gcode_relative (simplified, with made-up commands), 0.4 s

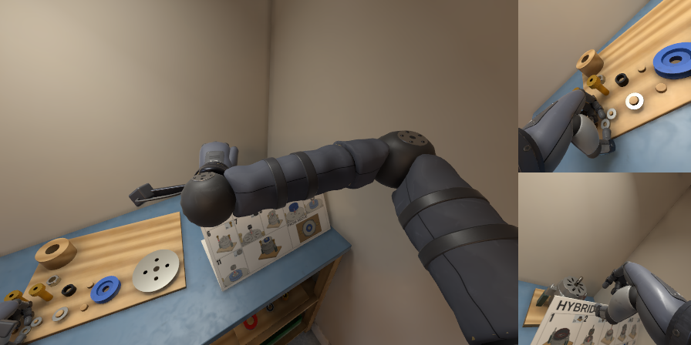R 540 53 322, 58 0 -82, 82 0 58, 20, tips 15 22 124, 15 71 125, 6 43 74, -10 41 66, -22 39 59. L 364 536 8, 1 0 -100, -95 -31 -1, 11, tips 17 -24 106, 19 -57 108, 6 -43 74, -10 -40 66, -22 -40 60. Base. Camera 137 -9 617, 79 -8 -60, -10 -99 0

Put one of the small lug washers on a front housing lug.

T1 G91 G1 X0.0 Y0.0 Z0.0 A0.0 B0.0 C0.0 S20.2
T2 G91 G1 X0.0 Y0.0 Z0.0 A0.0 B0.0 C0.0 S0.0
T2 M100 (thumb) 0.4 -4.6 -1.1
T2 M100 (index) -0.5 -0.2 -1.9
T2 M100 (middle) 0.1 0.1 -2.1
T2 M100 (ring) 0.0 0.0 -2.7
T2 M100 (little) 0.8 0.0 -3.0
